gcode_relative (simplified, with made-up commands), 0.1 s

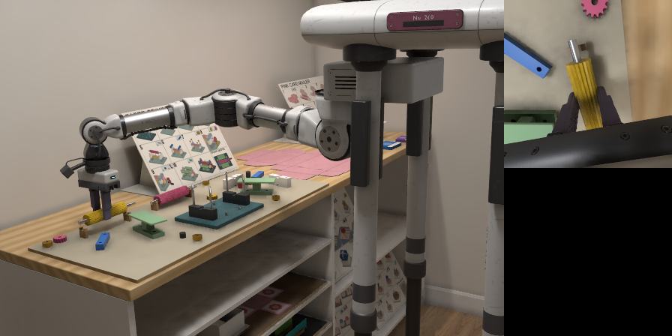R 822 254 914, 0 1 -100, 100 -1 0, 28. Base. Camera -369 1233 1381, 56 -79 -23, -82 -57 -4

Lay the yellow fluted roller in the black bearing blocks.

G91 G1 X-11.8 Y-13.1 Z11.7 A0.0 B0.0 C0.0 S0.4
